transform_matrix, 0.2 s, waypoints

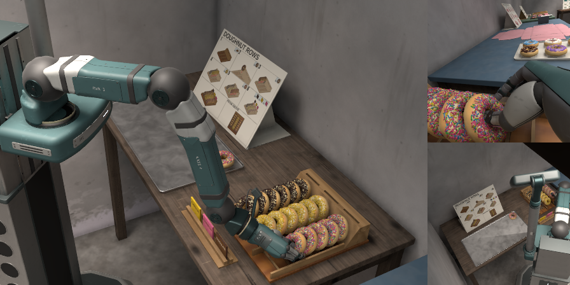R 737 12 832, 59 51 -63, 68 -73 5, 12, tips 16 27 124, 15 64 126, 6 44 65. Base. Camera 836 -1046 1903, -25 78 -57, 95 31 1
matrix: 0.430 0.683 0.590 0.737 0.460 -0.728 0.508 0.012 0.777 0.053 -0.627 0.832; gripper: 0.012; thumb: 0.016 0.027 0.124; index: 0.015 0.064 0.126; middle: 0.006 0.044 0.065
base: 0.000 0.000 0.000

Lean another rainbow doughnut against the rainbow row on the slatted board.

matrix: 0.425 0.692 0.584 0.737 0.466 -0.720 0.515 0.012 0.776 0.053 -0.628 0.832; gripper: 0.000; thumb: 0.016 0.029 0.124; index: 0.015 0.063 0.126
base: 0.000 0.000 0.001
